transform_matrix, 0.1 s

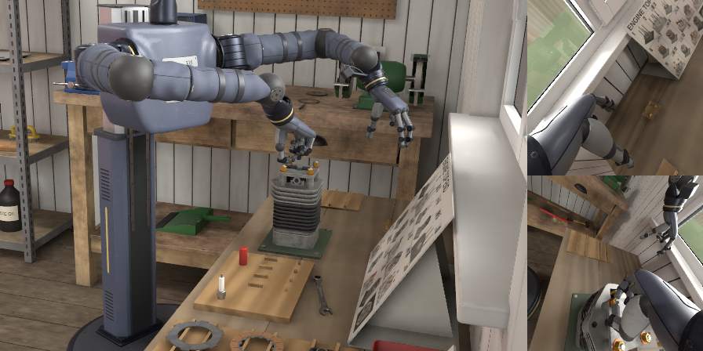R 467 34 174, 0 0 -100, 5 100 0, 2, tips 15 35 106, 18 58 108, 6 45 63, -10 42 56, -22 41 51. L 555 331 207, -1 0 -100, -100 4 1, 94, tips 15 8 124, 24 -101 125, 6 -101 125, -10 -41 66, -21 -39 60. Base. Camera 1395 -1183 608, -61 74 -29, 76 65 4
right matrix: -0.999 0.054 0.000 0.467 0.054 0.999 0.002 0.034 0.000 0.002 -1.000 0.174; gripper: 0.002; thumb: 0.015 0.035 0.106; index: 0.018 0.058 0.108; middle: 0.006 0.045 0.063; ring: -0.010 0.042 0.056; little: -0.022 0.041 0.051
left matrix: -0.040 -0.999 -0.007 0.555 -0.999 0.040 -0.004 0.331 0.004 0.007 -1.000 0.207; gripper: 0.094; thumb: 0.015 0.008 0.124; index: 0.024 -0.101 0.125; middle: 0.006 -0.101 0.125; ring: -0.010 -0.041 0.066; little: -0.021 -0.039 0.060
base: 0.000 0.000 0.000

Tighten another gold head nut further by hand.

right matrix: -0.983 0.184 0.000 0.466 0.184 0.983 0.002 0.033 0.000 0.002 -1.000 0.174; gripper: 0.000; thumb: 0.019 0.049 0.098; index: 0.021 0.043 0.098; middle: 0.007 0.045 0.062; ring: -0.010 0.043 0.056; little: -0.022 0.042 0.051
left matrix: -0.040 -0.999 -0.007 0.555 -0.999 0.040 -0.005 0.331 0.006 0.007 -1.000 0.208; thumb: 0.015 0.007 0.124; little: -0.021 -0.039 0.059
